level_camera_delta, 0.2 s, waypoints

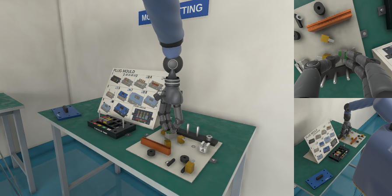R 99 303 664, 0 100 0, -47 0 88, 15, tips 0 -19 176, 15 18 178, -15 18 178. Base. Camera 1136, 0 26 97, 100 1 0

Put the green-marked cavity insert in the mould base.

R500504500500500500499t500501501i500500500m500500500
